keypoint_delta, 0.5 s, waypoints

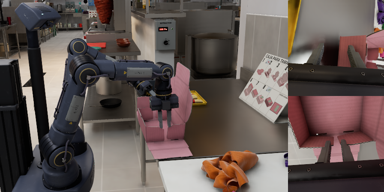R 77 488 1231, 4 100 1, 99 -4 16, 22. L 59 510 1588, 63 59 -51, 12 -72 -68, 54. Base. Camera 1366, -1 28 96, 100 2 0

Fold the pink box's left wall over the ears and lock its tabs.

R515508502474494497465505496 L501500499499500501499500501 B500500500
